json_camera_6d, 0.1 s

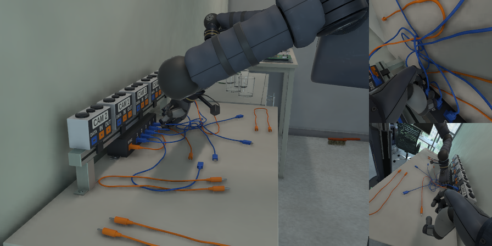R 126 -200 1440, 15 96 24, -32 28 -91, 15, tips 17 26 106, 17 69 108, 7 44 74, -10 40 66, -21 39 59. L -78 13 1183, -80 60 1, -16 -20 -97, 7, tips 18 -32 106, 17 -65 108, 6 -44 76, -10 -40 66, -21 -39 59. Base. Camera 397, 1 -95 -31
{"right": {"position": [0.126, -0.200, 1.440], "rotation": [0.934, -0.061, -0.351, -0.322, 0.275, -0.906], "gripper": 0.015, "thumb": [0.017, 0.026, 0.106], "index": [0.017, 0.069, 0.108], "middle": [0.007, 0.044, 0.074], "ring": [-0.010, 0.040, 0.066], "little": [-0.021, 0.039, 0.059]}, "left": {"position": [-0.078, 0.013, 1.183], "rotation": [0.575, 0.777, -0.258, -0.164, -0.199, -0.966], "gripper": 0.007, "thumb": [0.018, -0.032, 0.106], "index": [0.017, -0.065, 0.108], "middle": [0.006, -0.044, 0.076], "ring": [-0.010, -0.040, 0.066], "little": [-0.021, -0.039, 0.059]}, "base": [0.000, 0.000, 0.000]}

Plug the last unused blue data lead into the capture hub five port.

{"right": {"position": [0.126, -0.200, 1.440], "rotation": [0.934, -0.061, -0.351, -0.322, 0.275, -0.906], "gripper": 0.016, "thumb": [0.017, 0.025, 0.107], "index": [0.017, 0.069, 0.107], "middle": [0.007, 0.044, 0.074], "ring": [-0.010, 0.040, 0.066], "little": [-0.021, 0.039, 0.059]}, "left": {"position": [-0.071, 0.006, 1.179], "rotation": [0.575, 0.777, -0.257, -0.164, -0.199, -0.966], "gripper": 0.006, "thumb": [0.018, -0.031, 0.107], "index": [0.016, -0.064, 0.108], "middle": [0.006, -0.044, 0.077], "ring": [-0.010, -0.041, 0.066], "little": [-0.021, -0.039, 0.060]}, "base": [0.000, 0.000, 0.000]}
